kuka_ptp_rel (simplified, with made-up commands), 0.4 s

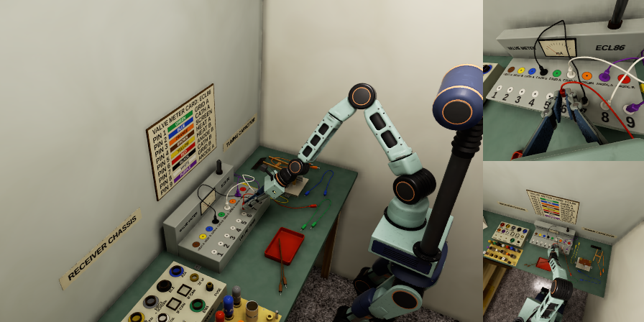R joints 20 42 37 120 13 -18 -44, 608 182 126, 61 35 -71, 50 -87 1, 11. Torso joints 380. Base. Camera -104 1265 1226, 47 -68 -56, -83 -56 0

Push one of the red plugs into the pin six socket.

PTP_REL {A1 0.08, A2 0.71, A3 -0.03, A4 0.16, A5 -0.47, A6 -0.70, A7 0.01}
GRIP(0.3)
